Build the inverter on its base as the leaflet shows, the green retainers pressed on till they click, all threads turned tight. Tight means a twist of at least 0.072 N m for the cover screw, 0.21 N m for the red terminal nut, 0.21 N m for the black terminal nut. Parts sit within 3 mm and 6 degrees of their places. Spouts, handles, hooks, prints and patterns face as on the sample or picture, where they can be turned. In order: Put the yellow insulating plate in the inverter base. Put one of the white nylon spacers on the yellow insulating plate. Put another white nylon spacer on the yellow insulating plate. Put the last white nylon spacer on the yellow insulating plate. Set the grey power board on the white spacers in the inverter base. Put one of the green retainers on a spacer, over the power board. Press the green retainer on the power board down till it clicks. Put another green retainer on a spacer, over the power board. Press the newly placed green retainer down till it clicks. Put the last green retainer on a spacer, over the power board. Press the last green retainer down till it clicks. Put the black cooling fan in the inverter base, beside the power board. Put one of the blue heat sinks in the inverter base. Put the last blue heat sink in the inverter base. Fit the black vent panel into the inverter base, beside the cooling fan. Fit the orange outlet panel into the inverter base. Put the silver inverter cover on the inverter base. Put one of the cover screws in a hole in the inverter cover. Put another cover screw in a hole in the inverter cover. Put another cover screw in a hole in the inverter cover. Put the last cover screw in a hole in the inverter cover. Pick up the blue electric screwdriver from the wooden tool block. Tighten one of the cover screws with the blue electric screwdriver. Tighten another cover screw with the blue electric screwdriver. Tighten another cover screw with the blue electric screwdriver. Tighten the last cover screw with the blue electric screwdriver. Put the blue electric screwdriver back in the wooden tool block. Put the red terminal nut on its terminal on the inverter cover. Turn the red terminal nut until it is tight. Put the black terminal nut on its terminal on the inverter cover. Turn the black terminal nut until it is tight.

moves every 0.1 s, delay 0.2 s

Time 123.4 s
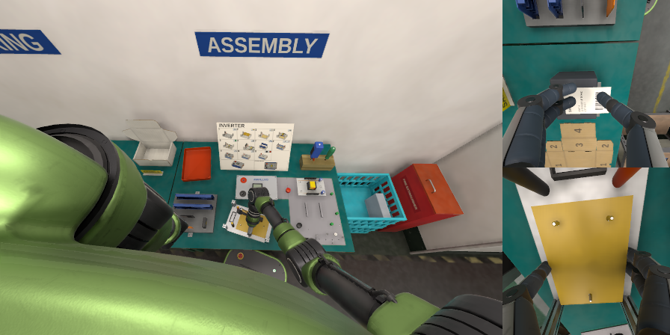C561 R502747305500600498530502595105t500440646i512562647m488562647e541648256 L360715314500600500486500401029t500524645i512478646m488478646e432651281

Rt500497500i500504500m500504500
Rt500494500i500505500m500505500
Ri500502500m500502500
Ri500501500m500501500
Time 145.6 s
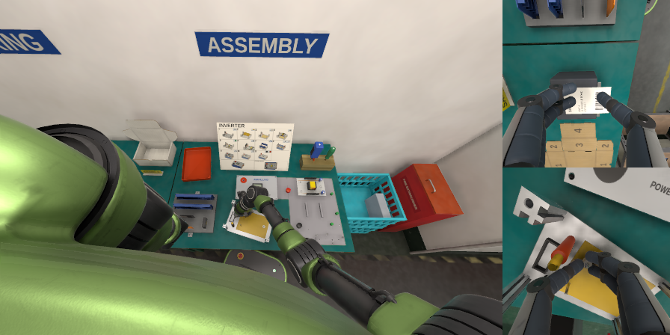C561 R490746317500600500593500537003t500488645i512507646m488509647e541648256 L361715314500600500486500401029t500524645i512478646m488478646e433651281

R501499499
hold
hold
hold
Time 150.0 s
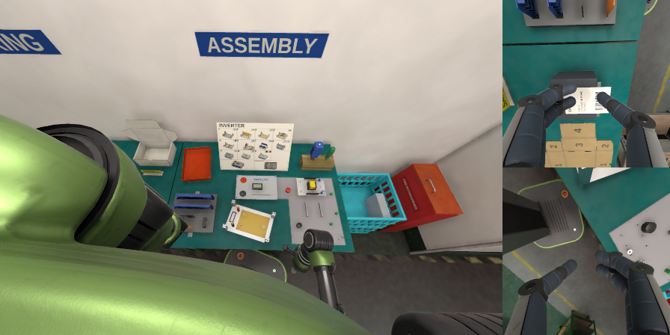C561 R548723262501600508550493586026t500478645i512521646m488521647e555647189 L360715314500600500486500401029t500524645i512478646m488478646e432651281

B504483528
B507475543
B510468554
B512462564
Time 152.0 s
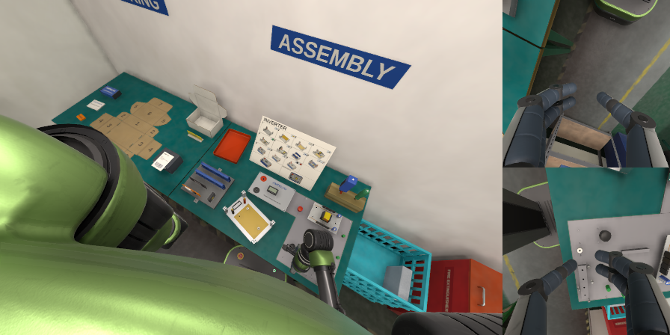C561 R548723262501600508550493586026t500478645i512521646m488521647e556647189 L361715314500600500486500401029t500524645i512478646m488478646e433651281

hold
hold
R500507498499500500500
R501515495498499500500
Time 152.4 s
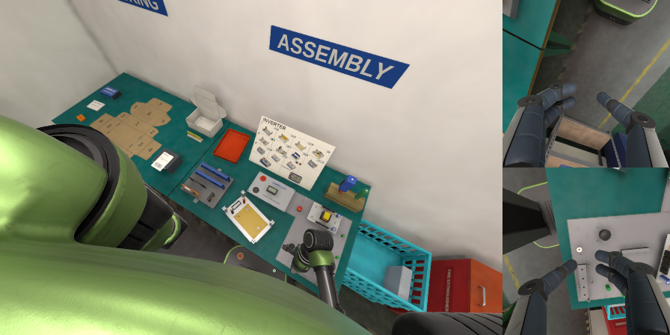C561 R548723262501600508550493586026t500478645i512521646m488521647e554647189 L360715315500600500486500401029t500524645i512478646m488478646e432651281

R502525493497498500500
R503532491496498501500
R503535491496498501500
R502534492496498501500
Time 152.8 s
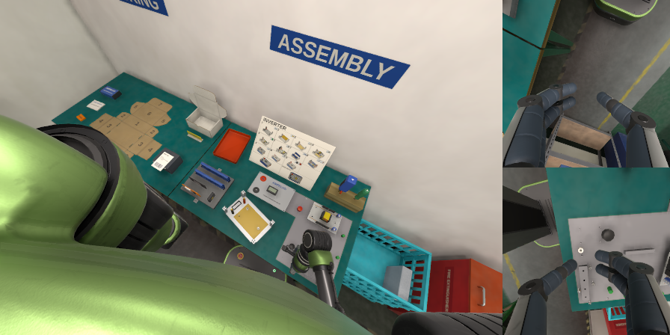C561 R548727261501600506549494587026t500478645i512521646m488521647e555647190 L360715315500600500486500401029t500524645i512478646m488478646e432651281

R501527493
R501520494498499500500
R501512496
R501506498499500500500
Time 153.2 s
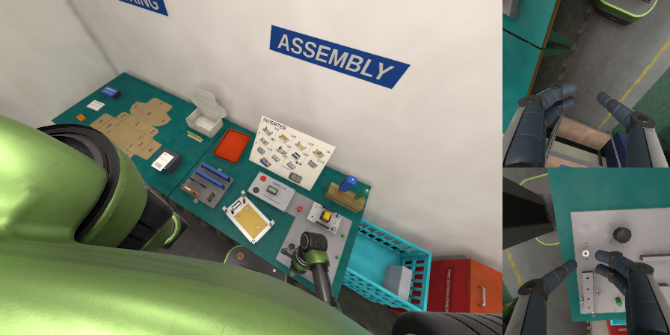C561 R548738258500600502547499588026t500478645i512521646m488521647e554649194 L360715315500600500486500401029t500524645i512478646m488478646e432651281

hold
hold
hold
R501506499
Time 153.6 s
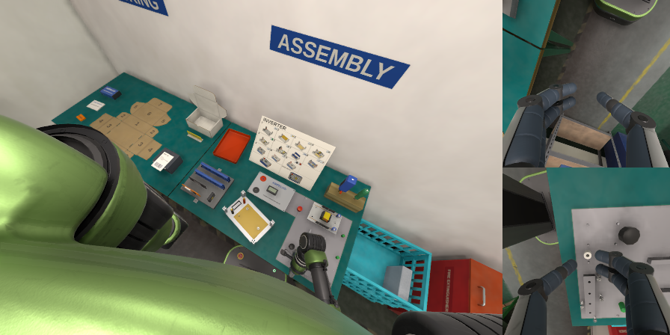C561 R549741258500600500547500588026t500478645i512521646m488521647e554649195 L360715315500600500486500401029t500524645i512478646m488478646e432651281

R501512499t500504500i500497500m500495500
R501516499i500496500
R501516500t500504500
R501514500t500501500i500499500
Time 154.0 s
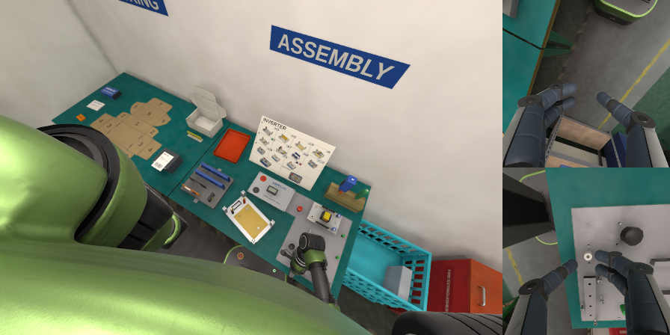C561 R549743258500600500547500588023t500480645i512520646m488519647e554649196 L360715315500600500486500401029t500524645i512478646m488478646e432651281

R501512499t500504499i500498500m500497499
Rt500501500i500500501m500499500
R500504499t500503499i500498500m500497499
Rt500499500i500499500m500501500
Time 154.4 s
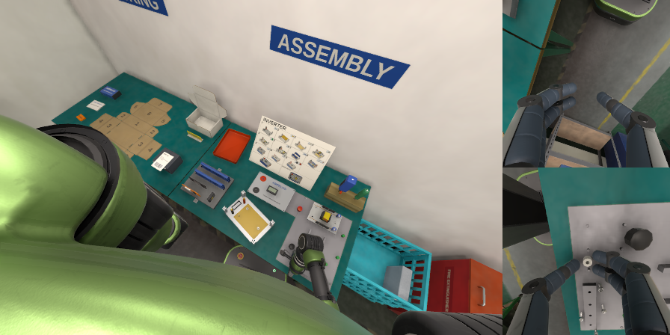C561 R549748258500600500547500588016t500483645i512517646m488515646e554650198 L360715314500600500486500401029t500524645i512478646m488478646e432651281

Rt500499501
Ri500499500
Rt500504500i500495500m500496500
Rt500504500
Rt500505500i500495500
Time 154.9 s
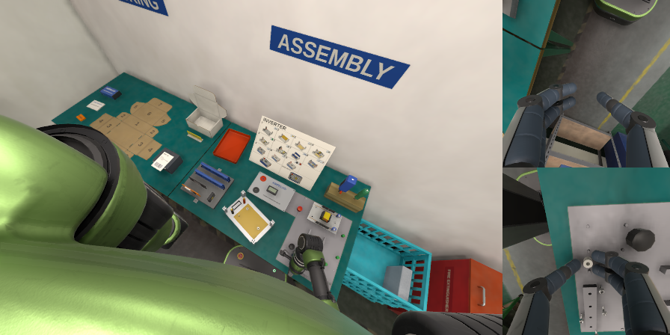C561 R549748258500600500547500588015t500484645i512516646m488516646e554650198 L360715315500600500486500401029t500524645i512478646m488478646e432651281

Rt500504500i500495500m500496500
Rt500504500i500495500m500496500
Rt500499500i500501500m500496500
Rt500502499i500498499m500499499
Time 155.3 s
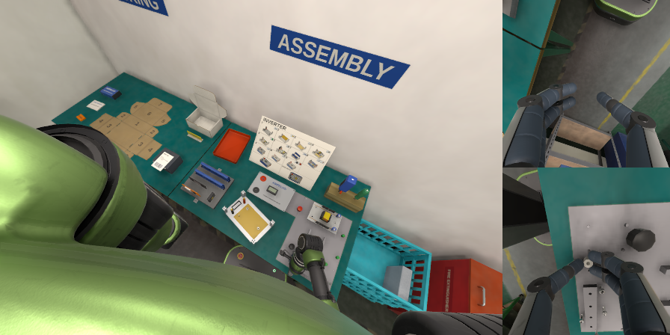C561 R549748258500600500547500588006t500488645i512511647m488511647e555650198 L360715315500600500486500401029t500524645i512478646m488478646e432651281

Rt500504499i500497499m500498499
Rt500504499m500499499
Ri500497499
Rm500498499
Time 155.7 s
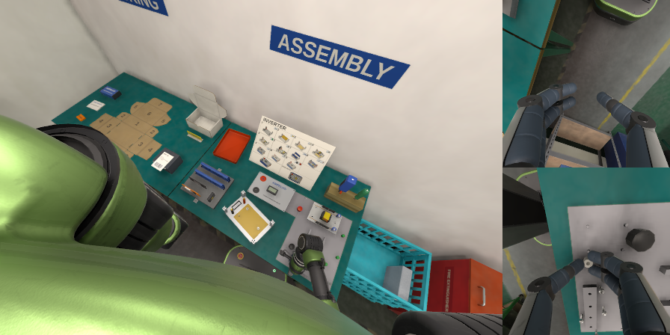C561 R549748258500600500547500588004t500489645i512511647m488510646e554650198 L360715314500600500486500401029t500524645i512478646m488478646e432651281

hold
hold
R500496500
R498492501
R492489506500502500500
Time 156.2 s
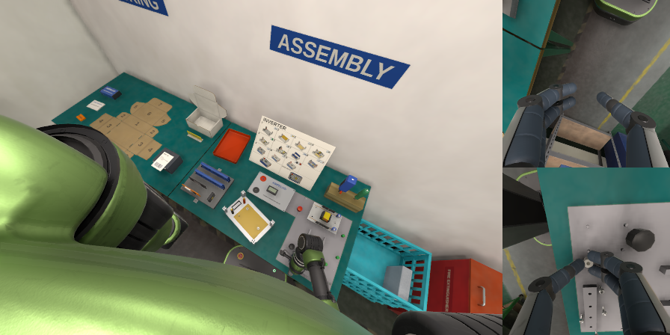C561 R549748258500600500547500588004t500489645i512510647m488510646e554650198 L360715314500600500486500401029t500524645i512478646m488478646e432651281

R485487512500505500500
R475486522500508500500
R466483530500511500500
R457481538500513500500
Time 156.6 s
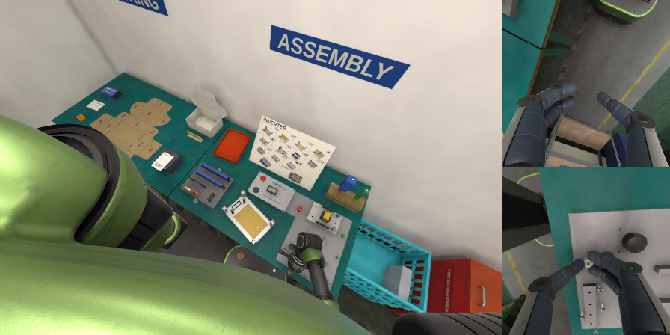C561 R546746260500600500549500587004t500489645i512510647m488510646e556650198 L360715315500600500486500401029t500524645i512478646m488478646e432651281

R452480541500515501500
R448483544500516501500
R446486545500516501500
R445492546500516501500
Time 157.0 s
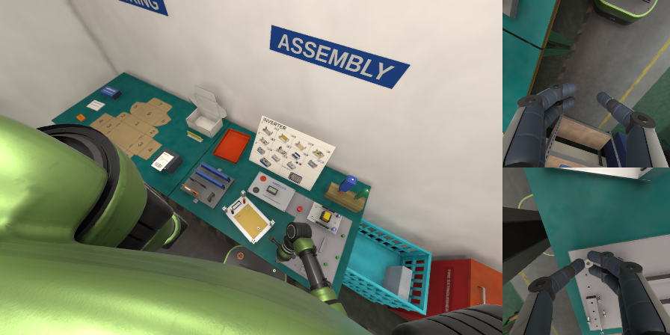C561 R534740271501600500560499580004t500489645i512510647m488510646e559652206 L360715314500600500486500401029t500524645i512478646m488478646e432651281

R445495547500517501500
R446498547500517501500
R446499547501517501500
R446500546501517501500
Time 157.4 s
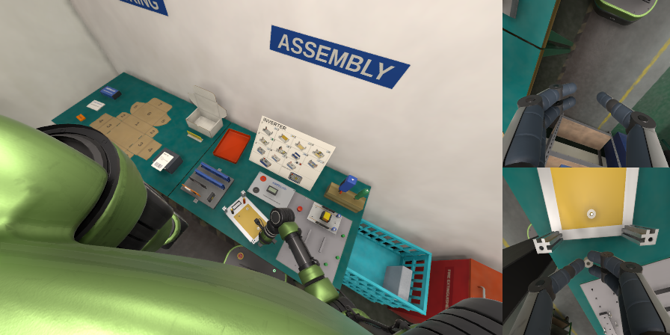C561 R516736286501600500574499567004t500489645i512510647m488510646e557654221 L360715314500600500486500401029t500524645i512478646m488478646e432651281

R447501546501516501500
R451503542500515501500
R456505537500513501500
R466505528501511501500
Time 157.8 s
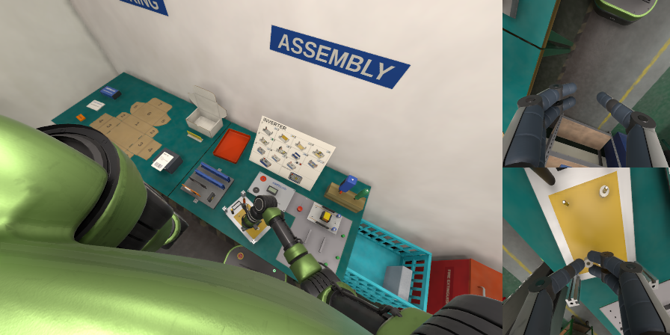C561 R498737302501600500586499551004t500489645i512510647m488510646e549653238 L360715314500600500486500401029t500524645i512478646m488478646e432651281

R476504520501508501500
R487502511
hold
hold
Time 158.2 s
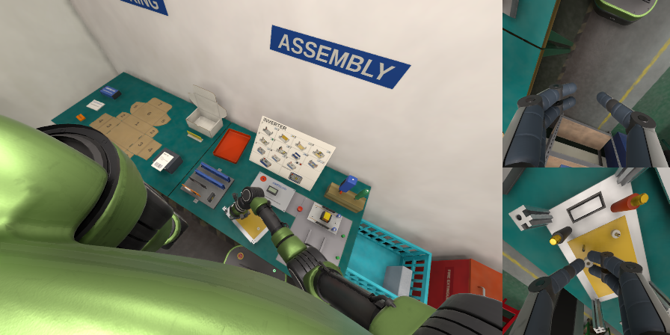C561 R485738313501600499592500539004t500489645i512510647m488510646e541650251 L361715314500600500486500401029t500524645i512478646m488478646e433651281

hold
hold
R500500499
R500502499
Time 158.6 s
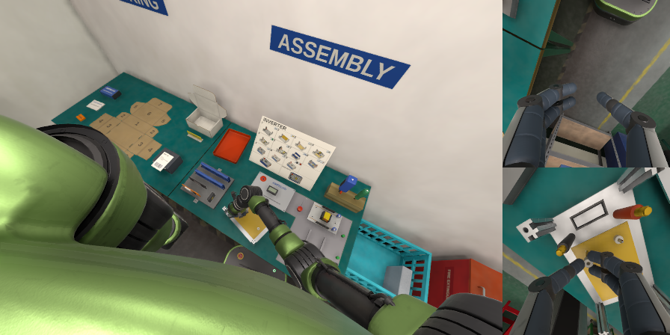C561 R483739315500600500593500538004t500489645i512510647m488510646e540649253 L361715314500600500486500401029t500524645i512478646m488478646e433651281

R500504499
R500506499
R500507498
R500507498
R500507499
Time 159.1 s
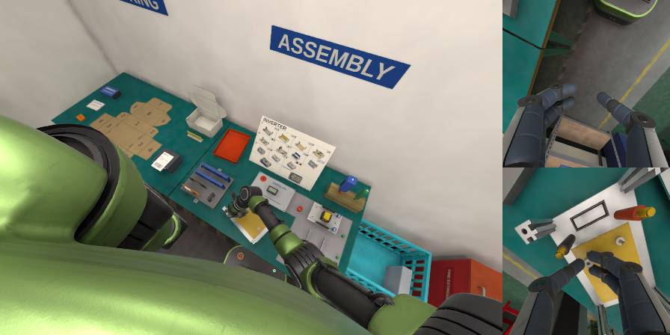C561 R483740315500600500593500538004t500489645i512510647m488510646e540649253 L361715314500600500486500401029t500524645i512478646m488478646e433651281

R501507499
R501506499
R501506499
R500506499
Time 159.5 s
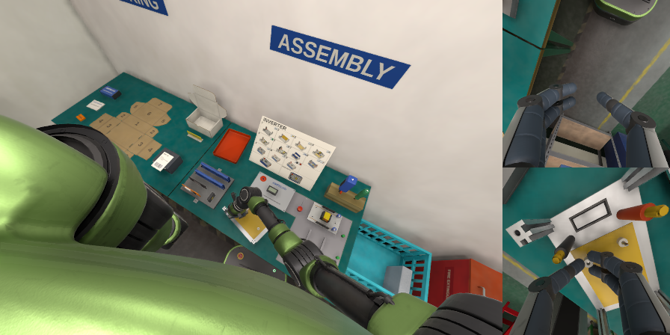C561 R483742315500600500593500538004t500489645i512510647m488510646e539648255 L361715314500600500486500401029t500524645i512478646m488478646e433651281

R500507499
R500507499
R501507498
R501506498
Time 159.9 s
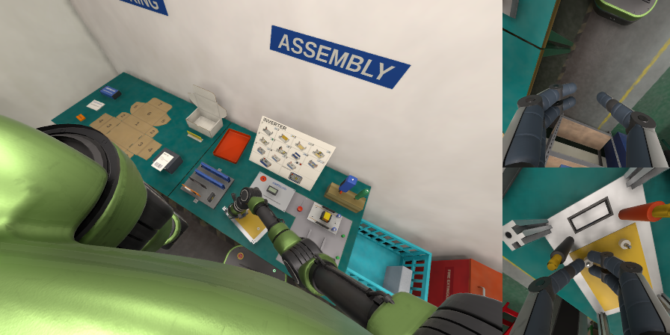C561 R483745315500600500593500538004t500489645i512510647m488510646e538648256 L361715314500600500486500401029t500524645i512478646m488478646e433651281

R501504499
hold
R501499499
hold
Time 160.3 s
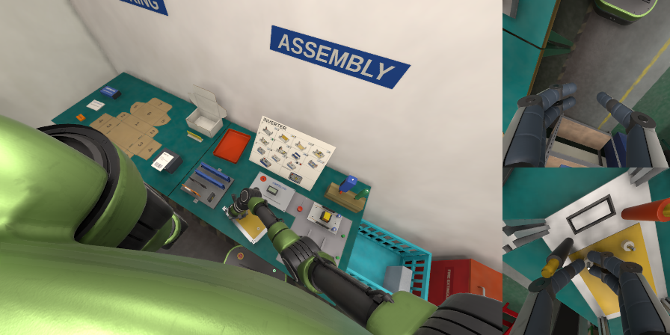C561 R483747315500600500593500538004t500490645i512510646m488510646e537647257 L361715314500600500486500401029t500524645i512478646m488478646e433651281

hold
hold
hold
hold
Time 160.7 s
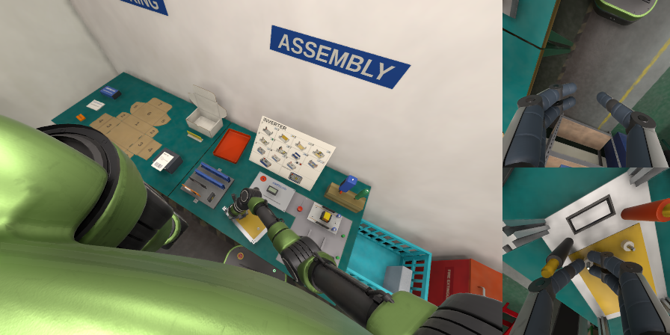C561 R483747315500600500593500538004t500489645i512510646m488510646e537647257 L361715314500600500486500401029t500524645i512478646m488478646e433651281

Rt500501500i500499500m500499500
Rt500501500i500499500m500500501
Rt500499500i500502500m500502500
Rt500497500i500503500m500503500
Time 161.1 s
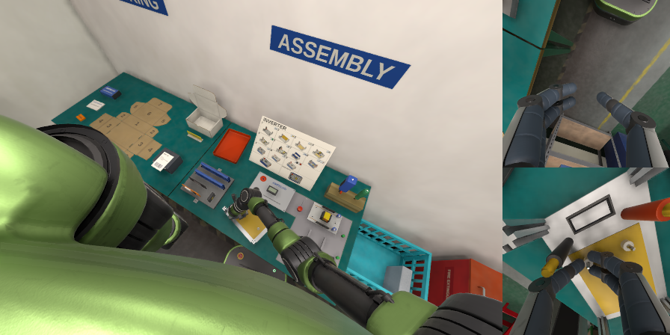C561 R483747315500600500593500538004t500489645i512511647m488510646e537647257 L361715314500600500486500401029t500524645i512478646m488478646e433651281

Rt500496500i500504500m500504500
Rt500493500i500506500m500506500
Rt500492500
Rt500493500
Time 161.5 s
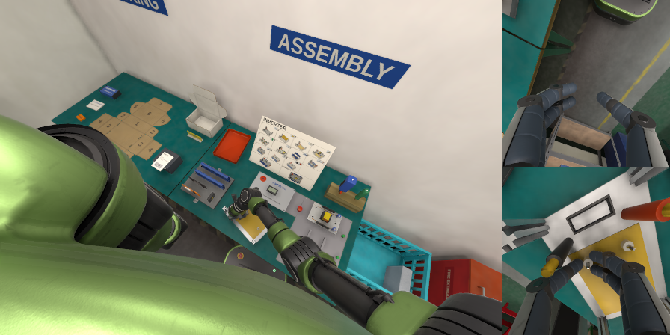C561 R483747315500600500593500538010t500486645i512513647m488514647e537647257 L361715314500600500486500401029t500524645i512478646m488478646e433651281

Rt500497500m500502500
Rt500501500
R500496499
R501488499
R505482499500501500500t500491500i500509500m500509500
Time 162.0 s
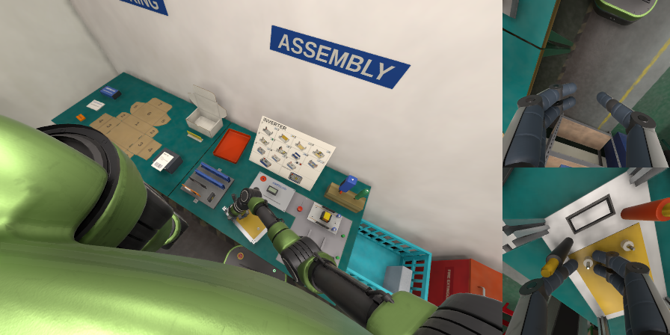C561 R483747315500600500593500538021t500480645i512517647m488518647e537647257 L361715314500600500486500401029t500524645i512478646m488478646e433651281

R514479498500503500500t500483500i500518500m500517500
R526478498500506500500t500481500i500520500m500520500
R539475498500509500500m500514500
R550475498500511500500t500493500
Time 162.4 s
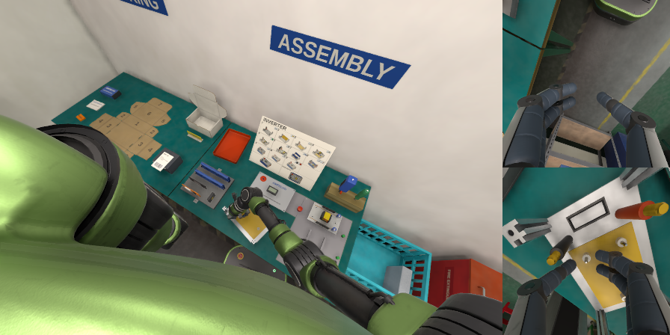C561 R485742315500600500593500537035t500473646i512525647m488525647e540649253 L361715314500600500486500401029t500524645i512478646m488478646e433651281

R558478498500513499500
R564484498500515499500
R567490498500516499500
R569495498500516500500
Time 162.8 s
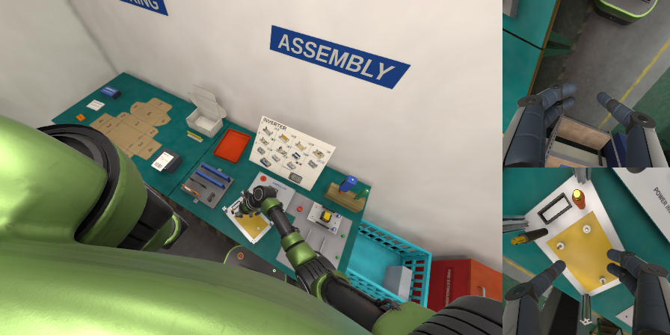C561 R499734315500600500597500526061t500460646i512538647m488538647e548653243 L361715314500600500486500401029t500524645i512478646m488478646e432651281

R569498498500516500500
R569499498500516499500
R569500498500516499500
R569500498500515499500
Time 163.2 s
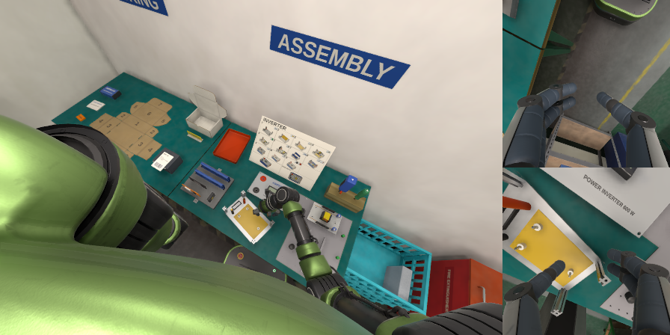C561 R521732314499600500600501508062t500460646i512539647m488539647e554654233 L360715314500600500486500401029t500524645i512478646m488478646e432651281

R569500498500515499500
R569500498500515499500
R569500498500516499500
R570499498500516499500
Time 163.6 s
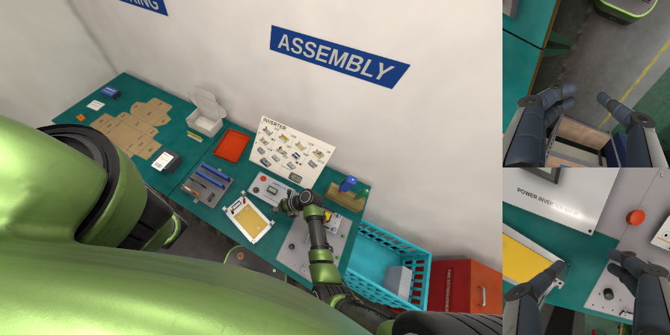C561 R544732314499600500599501490062t500460646i512539647m488539647e556654229 L360715314500600500486500401029t500524645i512478646m488478646e432651281

R570499498500516499500
R570500498500516499500
R569500498500516499500
R566500499500515499500
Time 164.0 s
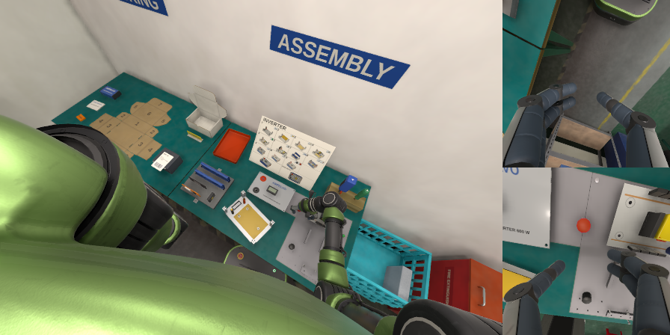C561 R567731313499600500596501472062t500460646i512539647m488539647e557654230 L360715314500600500486500401029t500524645i512478646m488478646e432651281

R559499499500513499500
R549499499500511499500
R537499498500508499500
R525499498500505499500
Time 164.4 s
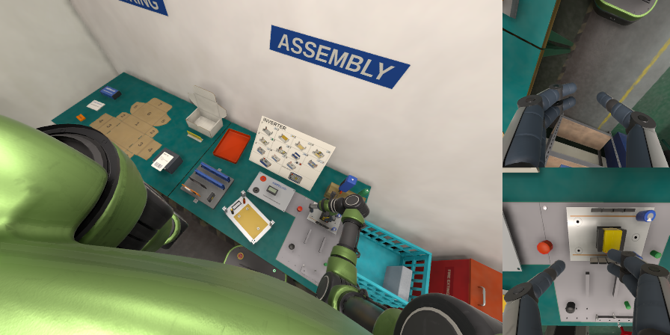C561 R589731313499600500589501455062t500460646i512539647m488539647e561654234 L360715314500600500486500401029t500524645i512478646m488478646e432651281

hold
hold
hold
hold
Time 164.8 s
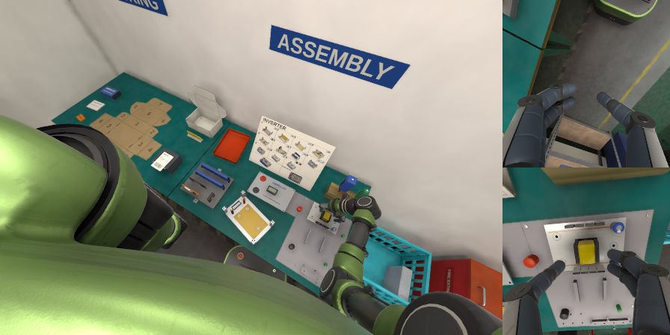C561 R599731313500600500586500449062t500460646i512539647m488539647e564653237 L360715314500600500486500401029t500524645i512478646m488478646e432651281

R500508500
R500516500t500504500i500496500m500496500
R500522499t500507499i500495499m500495499
R501523499t500503500i500497500m500497500
R500519499t500508499i500494499m500494499
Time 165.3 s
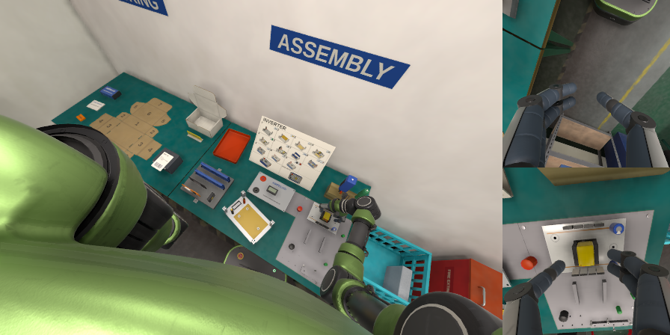C561 R599733313500600500586500449061t500460646i512538647m488538647e564653238 L360715314500600500486500401029t500524645i512478646m488478646e432651281

R500515499t500499500i500499500m500500501
Rt500499500
R500504499
hold
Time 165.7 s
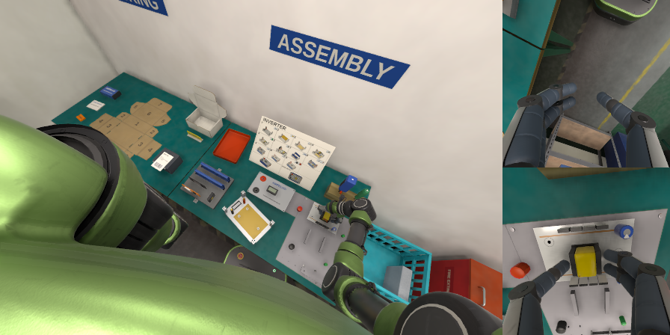C561 R599740313500600500586500449048t500467645i512533646m488533646e566653240 L360715314500600500486500401029t500524645i512478646m488478646e432651281

Rt500504500i500496500m500495499
Rt500512500i500488500m500487499
hold
Ri500497500m500492500
